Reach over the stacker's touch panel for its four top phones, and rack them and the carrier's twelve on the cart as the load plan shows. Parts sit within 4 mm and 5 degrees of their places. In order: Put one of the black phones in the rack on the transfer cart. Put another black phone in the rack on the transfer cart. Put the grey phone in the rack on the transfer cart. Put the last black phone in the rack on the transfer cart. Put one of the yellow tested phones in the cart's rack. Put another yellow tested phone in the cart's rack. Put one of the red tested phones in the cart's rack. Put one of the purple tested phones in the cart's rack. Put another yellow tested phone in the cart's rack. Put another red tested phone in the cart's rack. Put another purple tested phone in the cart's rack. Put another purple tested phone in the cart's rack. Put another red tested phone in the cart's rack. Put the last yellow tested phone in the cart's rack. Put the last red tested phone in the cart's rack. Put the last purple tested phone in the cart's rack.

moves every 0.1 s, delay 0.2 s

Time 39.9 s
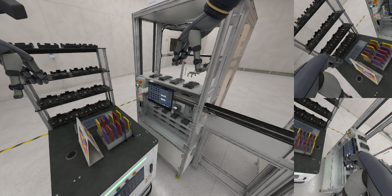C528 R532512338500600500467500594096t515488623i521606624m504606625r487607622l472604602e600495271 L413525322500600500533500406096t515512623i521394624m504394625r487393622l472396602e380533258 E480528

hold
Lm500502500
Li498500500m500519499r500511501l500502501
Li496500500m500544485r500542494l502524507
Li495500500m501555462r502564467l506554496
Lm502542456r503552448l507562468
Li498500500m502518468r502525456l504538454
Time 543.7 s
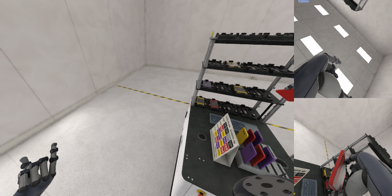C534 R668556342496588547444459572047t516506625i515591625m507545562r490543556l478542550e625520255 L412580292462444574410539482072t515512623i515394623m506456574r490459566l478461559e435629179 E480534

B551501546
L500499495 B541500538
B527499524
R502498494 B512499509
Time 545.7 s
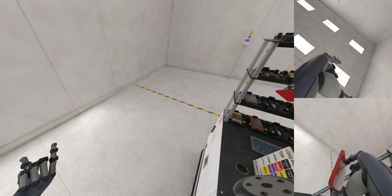C534 R668556342496589546444459573047t516506625i515591625m507545562r490543556l478542550e625520258 L412580292462445574410539482072t515512623i515394623m506456574r490459566l478461559e436629178 E480534

R500500502 L499501503 B546499466
B553498461
R500500500 B559497454
B564497451
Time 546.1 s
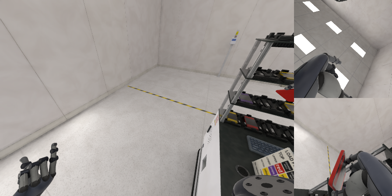C534 R669557342496589546444460573047t516506625i515591625m507545562r490543556l478542550e625520257 L412581292462445574410539482072t515512623i515394623m506456574r490459566l478461559e437629175 E480534

R500500501 L500500502 B567497451
B569497448
B571496446
B571496446
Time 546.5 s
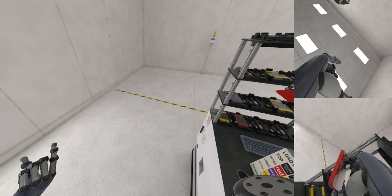C534 R669556341496589546444460573047t516506625i515591625m507545562r490543556l478542550e626520256 L412581292462445574410539482072t515512623i515394623m506456574r490459566l478461559e438629173 E480534

B569497449
B567497451
B563497452
B558497455
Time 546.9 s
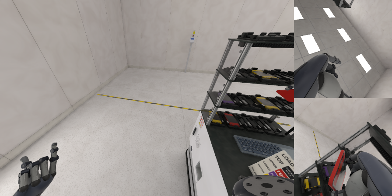C534 R669557341496589546444460573047t516506625i515591625m507545562r490543556l478542550e626520256 L412581292462445574410539482072t515512623i515394623m506456574r490459566l478461559e438629173 E480534

B552498461
B546498467
R500499498 B538499472
B530499478
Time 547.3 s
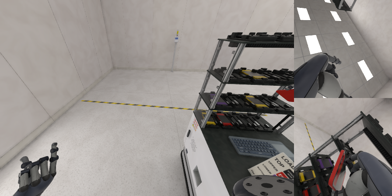C534 R669557341496589546444460573047t516506625i515591625m507545562r490543556l478542550e625520256 L412581292462445574410539482072t515512623i515394623m506456574r490459566l478461559e437629175 E480534

R499498498 B521499485
R499498498 L500499496 B512499491
hold
hold
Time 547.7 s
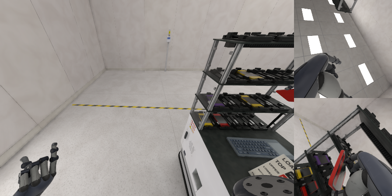C535 R669557341496589546444460573047t516506625i515591625m507545562r490543556l478542550e625520256 L412581292461445574410539482072t515512623i515394623m506456574r490459566l478461559e436629177 E480534

hold
hold
hold
hold
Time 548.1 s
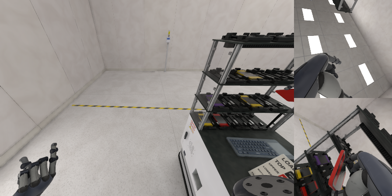C534 R668557342496589546444460573047t516506625i515591625m507545562r490543556l478542550e625520257 L412580292462445574410539482072t515512623i515394623m506456574r490459566l478461559e436629178 E480534

hold
R500499499
hold
hold
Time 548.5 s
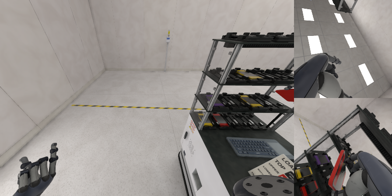C534 R668557342496589546444460573047t516506625i515591625m507545562r490543556l478542550e625520257 L412581291462445574410539482072t515512623i515394623m506456574r490459566l478461559e436629178 E480534

B500500500
R499499500
R497496502502497497500
R493491505505493493500
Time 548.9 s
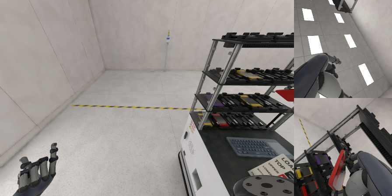C534 R668557342496589546444460573047t516506625i515591625m507545562r490543556l478542550e625520257 L412581291462445574410539482072t515512623i515394623m506456574r490459566l478461559e436629178 E480534

R489488508506490490500
R487486509507489488500
R485487510508488487500
R483488510509488487500
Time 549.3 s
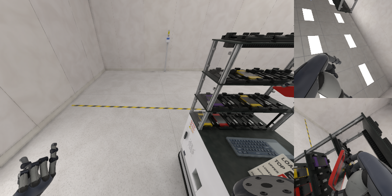C534 R665553345500586552433462563047t516506625i515591625m507545562r490543556l478542550e624519257 L412580292462445574410539482072t515512623i515394623m506456574r490459566l478461559e436629178 E480534

R480489510508488487500
R478490510508488487500
R475493511508488487500
R472495512508489487500
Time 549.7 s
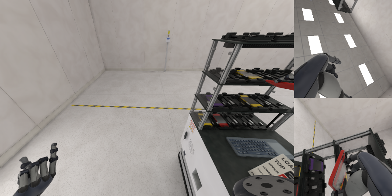C534 R658548350506578562416471546047t516506625i515591625m507545562r490543556l478542550e623517256 L412580292462445574410539482072t515512623i515394623m506456574r490459566l478461559e436629178 E480534

R469497513507489486500
R465499513507489486500
R463502517508490486500
R463503523507491487500
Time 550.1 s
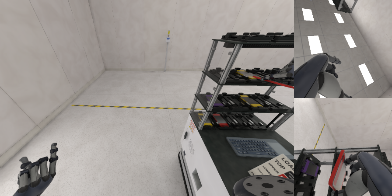C534 R646546356510569571405485528047t516506625i515591625m507545562r490543556l478542550e622514253 L412581292461445574410539482072t515512623i515394623m506456574r490459566l478461559e436629178 E480534

R472504534505494491500
R484504544503497495500
R493504550
R497503550500499500500
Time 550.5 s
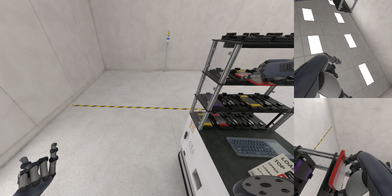C534 R633547368513561578401499517047t516506625i515591625m507545562r490543556l478542550e621513255 L412581292461445574410539482072t515512623i515394623m506456574r490459566l478461559e436629178 E480534

R498502546
R497501541
R496500535
R497499530
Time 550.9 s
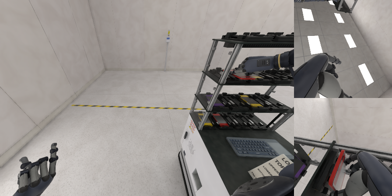C534 R631549388512561578401500515047t516506625i515591625m507545562r490543556l478542550e620518275 L412581291462445574410539482072t515512623i515394623m506456574r490459566l478461559e436629178 E480534

R498499520
Rt499525498
hold
hold
